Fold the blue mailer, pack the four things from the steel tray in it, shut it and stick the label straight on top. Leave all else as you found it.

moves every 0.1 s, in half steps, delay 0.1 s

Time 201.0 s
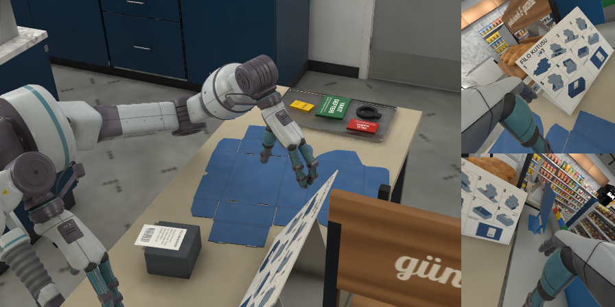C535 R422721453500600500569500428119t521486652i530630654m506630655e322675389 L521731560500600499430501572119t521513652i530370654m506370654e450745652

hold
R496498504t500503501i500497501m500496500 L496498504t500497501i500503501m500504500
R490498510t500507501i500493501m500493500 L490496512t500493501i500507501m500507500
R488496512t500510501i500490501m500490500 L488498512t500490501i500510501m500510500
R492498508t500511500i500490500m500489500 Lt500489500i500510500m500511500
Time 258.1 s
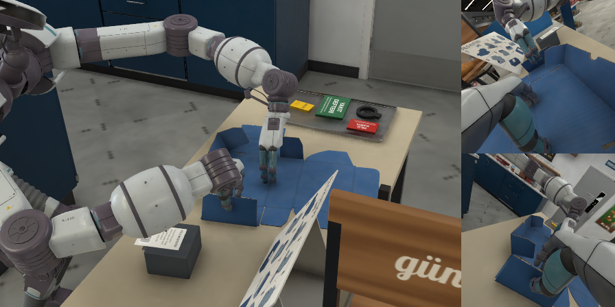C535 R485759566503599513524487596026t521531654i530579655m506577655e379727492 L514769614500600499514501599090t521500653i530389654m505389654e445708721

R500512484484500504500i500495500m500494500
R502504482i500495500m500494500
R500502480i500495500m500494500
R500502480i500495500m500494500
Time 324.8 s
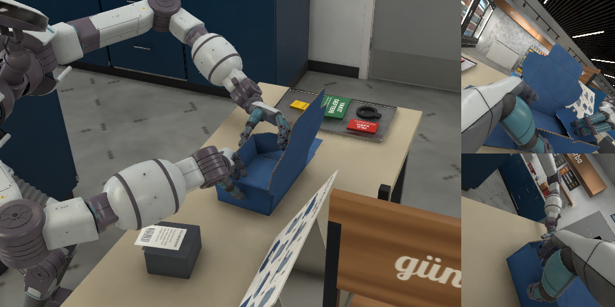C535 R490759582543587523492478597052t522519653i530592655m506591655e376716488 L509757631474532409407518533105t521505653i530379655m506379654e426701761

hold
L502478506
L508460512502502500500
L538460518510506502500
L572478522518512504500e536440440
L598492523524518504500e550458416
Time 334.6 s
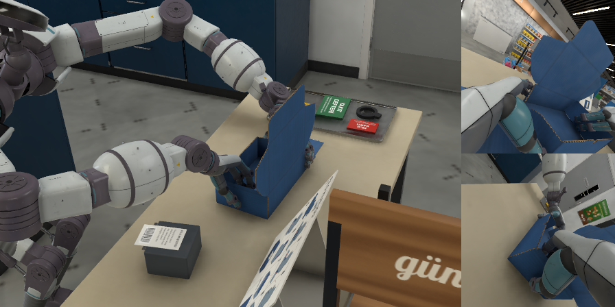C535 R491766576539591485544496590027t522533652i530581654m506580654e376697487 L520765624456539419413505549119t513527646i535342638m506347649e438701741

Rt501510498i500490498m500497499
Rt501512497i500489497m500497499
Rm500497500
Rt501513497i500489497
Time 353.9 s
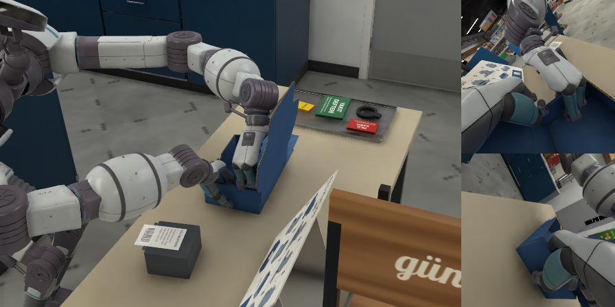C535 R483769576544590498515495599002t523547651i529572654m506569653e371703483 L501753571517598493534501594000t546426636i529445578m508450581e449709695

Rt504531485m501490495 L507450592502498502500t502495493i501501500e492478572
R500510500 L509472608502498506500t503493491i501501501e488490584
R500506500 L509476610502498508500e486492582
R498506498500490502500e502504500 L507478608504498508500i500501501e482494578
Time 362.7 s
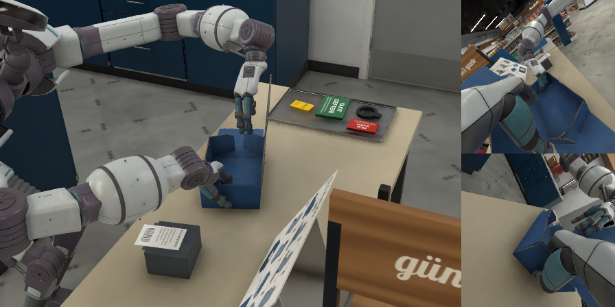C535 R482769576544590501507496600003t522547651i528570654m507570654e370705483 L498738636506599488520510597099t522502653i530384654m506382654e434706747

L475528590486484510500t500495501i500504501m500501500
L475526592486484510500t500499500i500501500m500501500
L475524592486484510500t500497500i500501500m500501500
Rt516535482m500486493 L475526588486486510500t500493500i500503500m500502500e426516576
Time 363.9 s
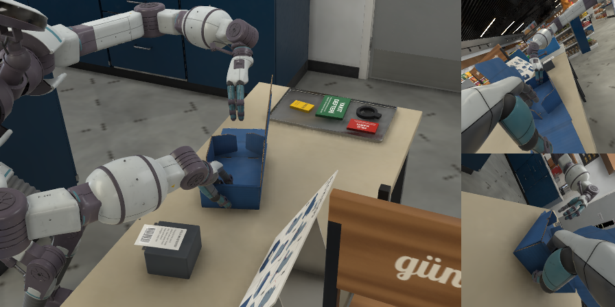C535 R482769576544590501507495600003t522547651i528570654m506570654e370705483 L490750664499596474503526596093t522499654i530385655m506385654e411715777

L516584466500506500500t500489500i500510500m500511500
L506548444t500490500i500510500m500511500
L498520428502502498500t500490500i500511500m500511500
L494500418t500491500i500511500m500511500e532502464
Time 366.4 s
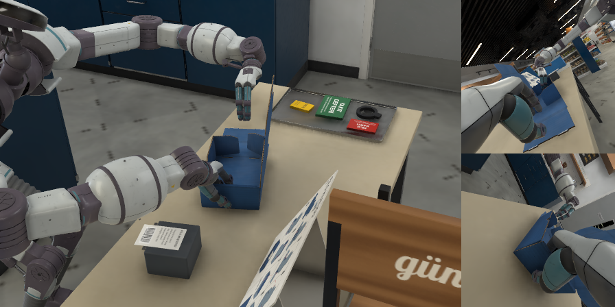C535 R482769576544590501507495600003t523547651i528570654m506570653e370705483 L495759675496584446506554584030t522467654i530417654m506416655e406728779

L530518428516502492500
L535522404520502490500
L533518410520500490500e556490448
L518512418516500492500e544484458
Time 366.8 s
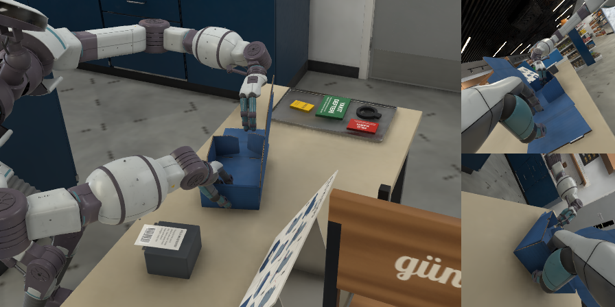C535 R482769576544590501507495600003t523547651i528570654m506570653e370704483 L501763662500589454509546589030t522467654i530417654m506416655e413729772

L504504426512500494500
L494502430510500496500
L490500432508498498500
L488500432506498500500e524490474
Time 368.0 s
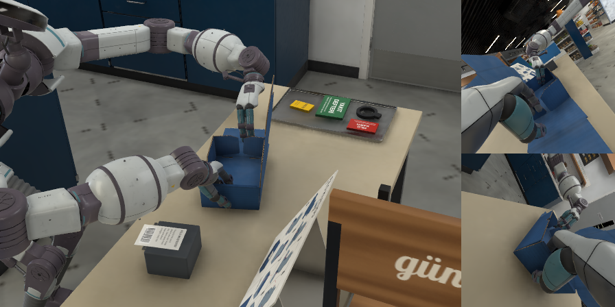C535 R482769576544590501507496600003t523547651i528570654m506570653e370705483 L498762652503591459510541591030t522467654i530417654m506416655e419727767

L501494594484502510500e462510536
L503494594484502510500e464506532
L503494588484500510500e472506526
L504496556490500508500e480506516
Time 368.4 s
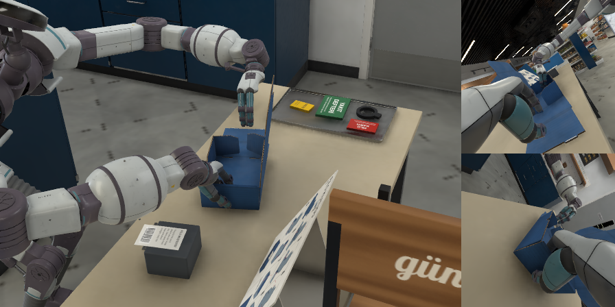C535 R482769576544590501507495600003t523547651i528570654m506570653e370705483 L498760670498586448508552585030t522467654i530417654m506416655e410728775

Le494502504
L502504498
hold
L502502500500500500500
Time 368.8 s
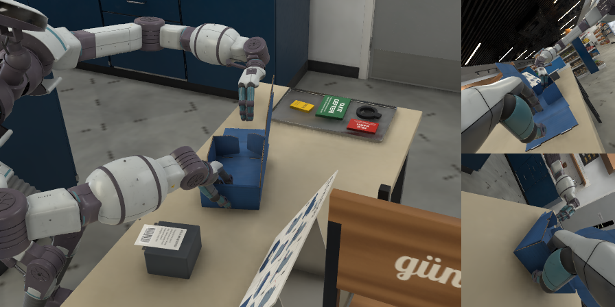C535 R482769576544590501507495600003t523547651i528570654m506570653e370705483 L498759675495584446507554584030t522467654i530417654m506416655e408729777

hold
hold
L514512454510500494500
L525520410520500490500e548494456
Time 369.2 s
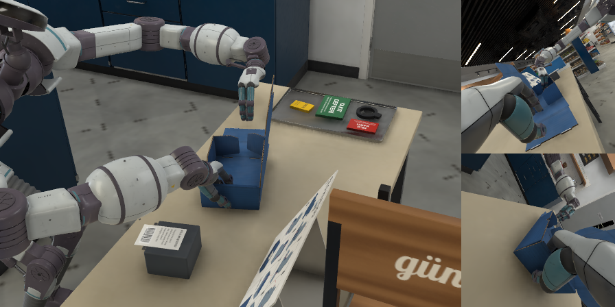C535 R482769576544590501507495600003t523547651i528570654m506570653e370705483 L498759675496584446507554584030t522467654i530417654m506416655e408729777

Rt516536481i501481492 L525522384524502488500e560490444
L519516392522500490500e556484446
L505510400516500492500
L497502408512498496500
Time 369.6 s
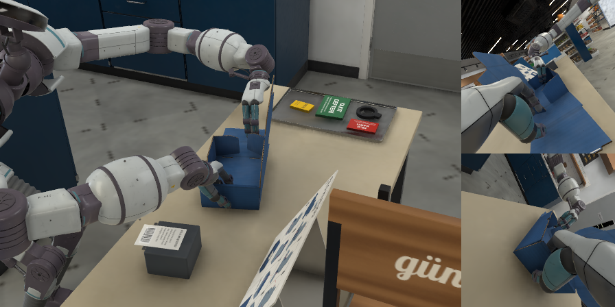C535 R482769576544590501507495600003t524547651i529570654m506570653e370705483 L502763654501591459511541591030t522467654i530417654m506416655e418728767

L489500410510498498500
L492500414508498498500e532488462
L504500428504500498500e532490460
L518500452
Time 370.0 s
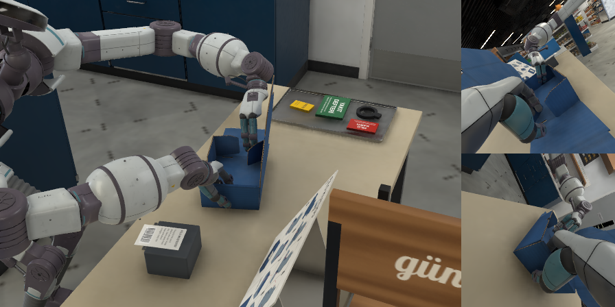C535 R482769576544590501507495600003t524547651i529570654m506570653e370705483 L500763637503594465510534593030t522467654i530417654m506417654e425726759

L518502474
L508502498
L490500538
Rt513535482i499479491 L476498578496500500500e456498562
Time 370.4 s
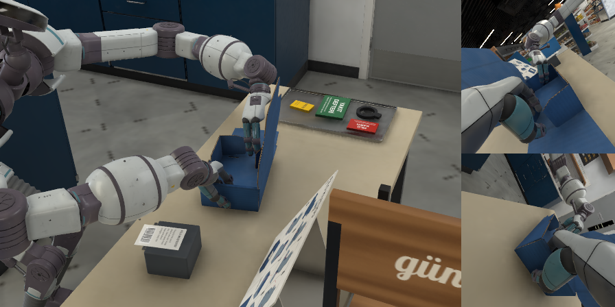C535 R482769576544590501507495600002t525548651i530571654m506569653e370705483 L502763633503594465511534593030t522467654i530417654m506417654e429726754

L479496604490500502500e442504574
L487496610484502504500e440510568
L495496610482502508500e446516556
L501494610480502510500e452514548
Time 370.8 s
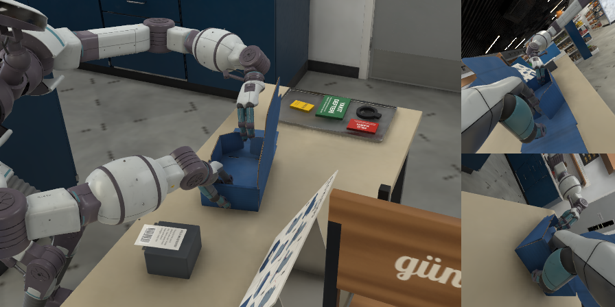C535 R482769576544590501507495600002t525548651i527571654m506569653e370705483 L498762653502591458511541590030t522467654i530417654m506416655e419726767

L503494610480500512500e458512540
L503492602480500512500e464508532
L502496566
L502502526496502504500
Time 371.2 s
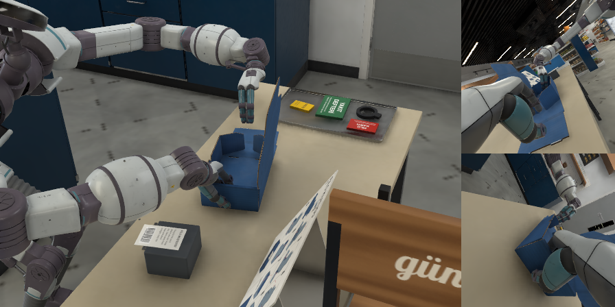C535 R482769576544590501507496600002t525548651i527571654m506569653e370705483 L498759674496584446507554584030t522467654i530417654m506416655e409729776

L502504500
hold
Rt512534483i502480492
R502518500 L514506482504502500500
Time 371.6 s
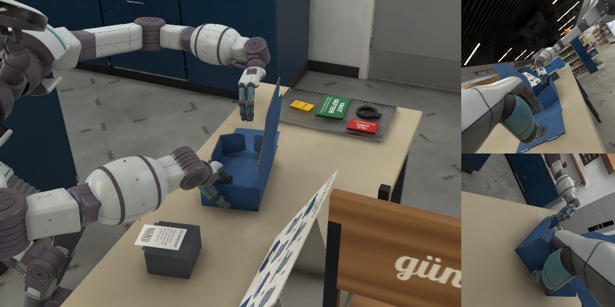C535 R482769576544590501507495600002t525548651i527571654m506569653e370704483 L498759675495584446508554584030t522467654i530417654m506416655e408729777

R502524500 L534512446510506496500
R502528500 L550518416516510494500
R502534500t501530486i499475488m501489495 L555520406520510494500e578494416
R502536498 L545518410520508494500e566486424
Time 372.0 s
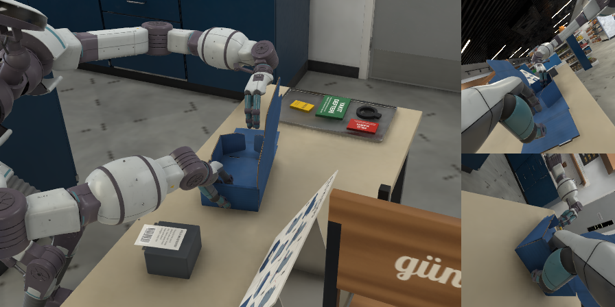C535 R482769576545590501507495600002t525548650i530571654m506569653e370705483 L504762664495588452513548587030t522467654i530417654m506416655e416730768

L526512414516504492500e550484442
R498538498i493476489 L506508416510502492500e530490462
L492504420508500492500
L488502420508498492500
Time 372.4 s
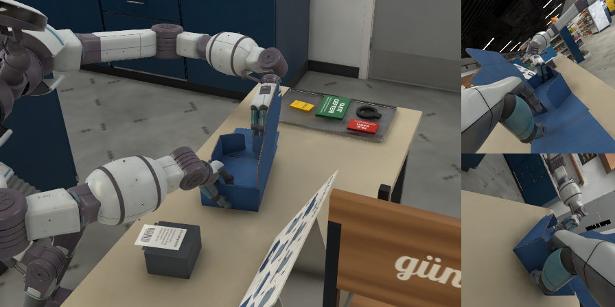C535 R483769576545589501509494599002t527546651i537569654m506568653e370705483 L508764647498592461518539590030t522467654i530417654m506416654e427728755

L486502422506498492500
L494504428504500494500e518494472
L512506438502500498500e524494462
L522504458
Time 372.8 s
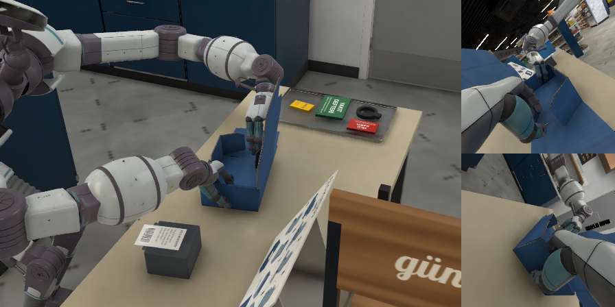C535 R483769576545589501509494599002t527546651i537569654m506568653e370705483 L506764633502594465519534592030t522467654i530417654m506417654e431727750

L516506478
L506502514
L496498554
L500496584498500502500e472494550
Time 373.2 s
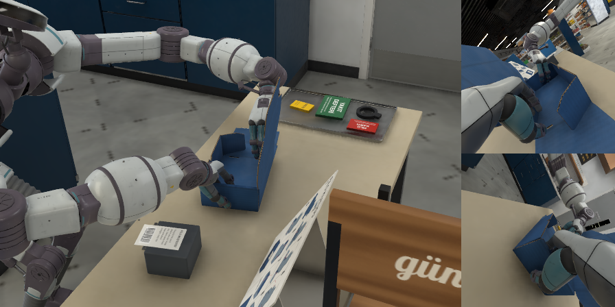C535 R483769576545589501509494599002t527546651i537569654m506568653e370705483 L508764631502594465519534592030t522467654i530417654m506416655e433727746

L511498594498500506500
L519502592496500508500
L521504590498500510500
L518504572498500508500e488498518
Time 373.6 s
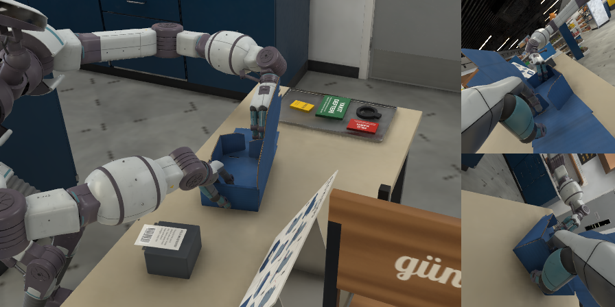C535 R483769576545589501509494599002t527546651i537569654m506568653e370705483 L509763650499593463518537591030t522467654i530417654m506416655e428726755

L510502536
L506504510
hold
L504504498
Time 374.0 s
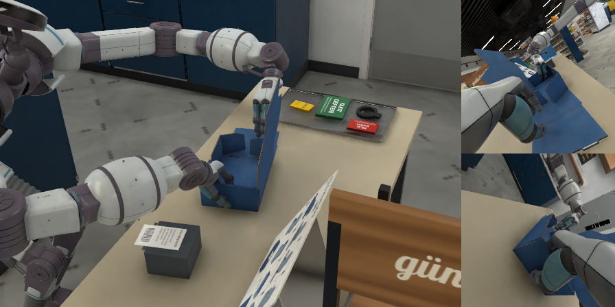C535 R483769576545589501509494599002t527546651i537569654m506568653e370705483 L510763657497593462517538591030t522467654i530417654m506416655e426726758

hold
hold
L504504496
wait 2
L504504498
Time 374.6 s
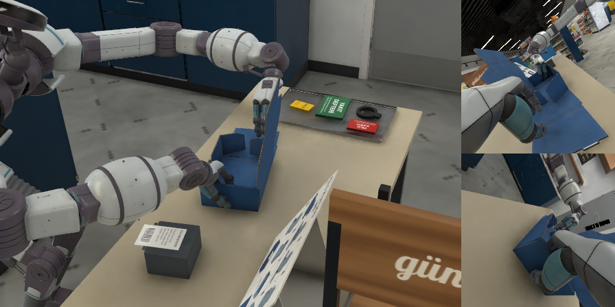C535 R483769576545589501509494599002t527546651i537569654m506568653e370705483 L510763657497593462517538591030t522467654i530417654m506416655e426726757

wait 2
L468506508
L432506516
L416506512e448496566
L426502494e462490548
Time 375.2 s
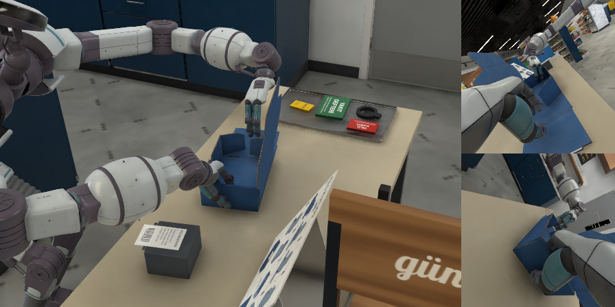C535 R483769576545589501509494599002t527546651i537569654m506568653e370705483 L502763659497593463517537591030t522467654i530417654m506416655e422727763

L450504464502502502500
L474506440
L488506426502502500500
L490506426502500500500e524500472
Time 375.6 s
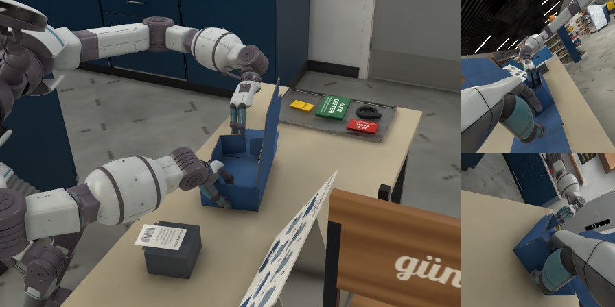C535 R483769576545589501509494599002t527546651i537569654m506568653e370705483 L492764651497593464517536592030t522467654i530417654m506416654e418726768

L490502426504500500500e526496470
L488502430e524496472
L478504444
L472506464
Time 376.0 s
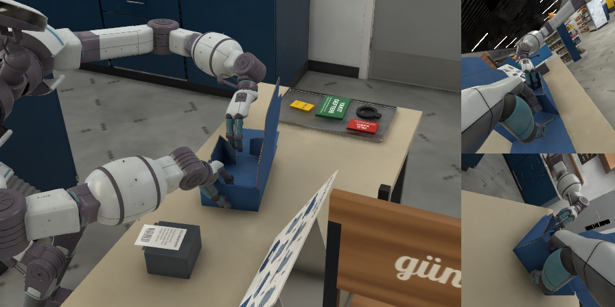C535 R483769576545589501509494599002t527546651i537569654m506568653e370705483 L489764637497594466517534592030t522467654i530417654m506416655e423726762

L478504482
L496504500
L524500534498500500500
L546498572496500502500e484498520
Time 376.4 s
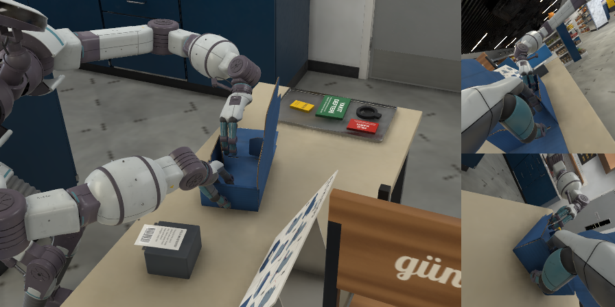C535 R483769576545589501509494599002t527546651i537569654m506568653e370705483 L485764635497594466517534592030t522467654i530417654m506416655e423726762

L551496598492500502500e476500528
L547498604490500504500e472504530
Ri492478490 L549496600486500506500e478512522
L559494596482500508500e490516508
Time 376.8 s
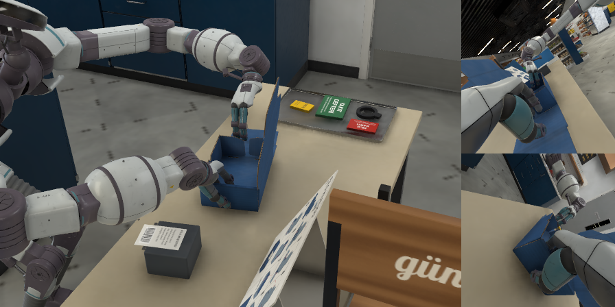C535 R483769576545589501509494599002t527546651i537569654m506568653e370705483 L494762654496592460517540590030t522467654i530417654m506416655e419726767

L565492594478500508500e502516496
Ri489481491 L562494586478500508500e508516488
L542496554486500506500
Ri491479490 L518502518
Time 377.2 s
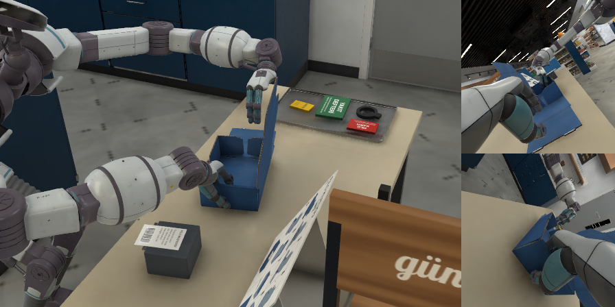C535 R482769576545589501509494599002t525546651i535569654m506568653e370705483 L505759672492584446514554583030t522467654i530417654m506416655e417729768

hold
Ri498476489
hold
hold
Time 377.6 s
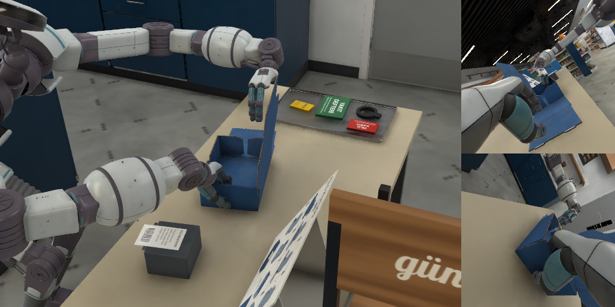C535 R481770576545589501508495600002t522547650i531570654m506569653e370705483 L506759673491584446514555582030t522467654i530417654m506416655e418730767

hold
L506506498
L508506500
hold
hold
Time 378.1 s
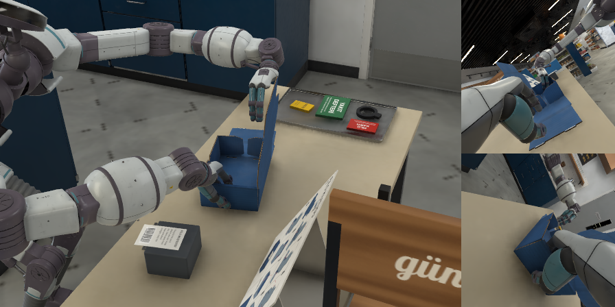C535 R482769576545589501508494599002t524546651i533569654m506569653e370705483 L506759673491584446514555583030t522467654i530417654m506416655e418730766

L504506498
hold
L502510500496498502500
L494520506490492502500e476530516
L488528510484486502500e460550526
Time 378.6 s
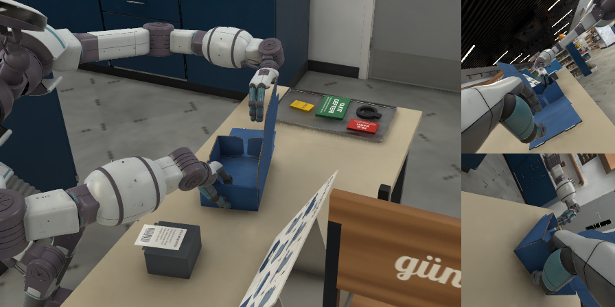C535 R482769576545589501509494599002t524546651i533569654m506569653e370705483 L506760673491583445514555582030t522467654i530417654m506416655e418731767

L486532514480484502500e450558530
L490532510478488502500e458558518
L498538506480494502500e472564498
L502534500484498502500e486554488
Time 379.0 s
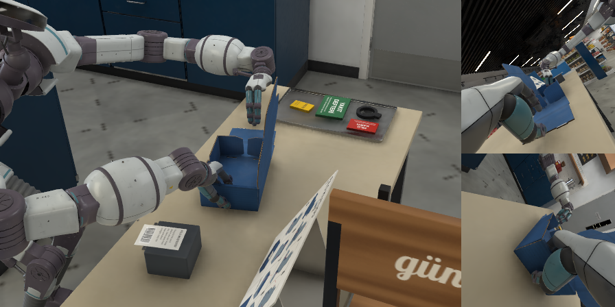C535 R482769576545589501509494599002t524546651i533569654m506569653e370705483 L503764676496576435506565576030t522467654i530417654m506416655e409741772

hold
L504514498
Lt499506501
Lt499507501
L504512494t499509501
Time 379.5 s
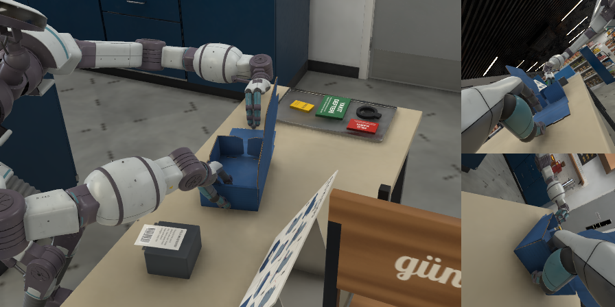C535 R482769576545589501509494599002t524546651i533569654m506569653e370705483 L503767676496571430504570571025t522462652i530417654m506416655e407747770

L504512490
L502512486t499510501e500516492
L502512478t499510502e500522488
L500512474t500510502e500522488
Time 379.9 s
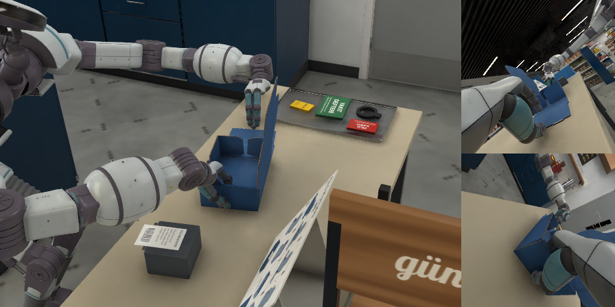C535 R482769576545589501509494599002t524546651i533569654m506569653e370705483 L503767675496571430504570571027t521464652i530417654m506416655e407748770

L502508480t500511502
L502508484
L504504488
L504500488t501505501
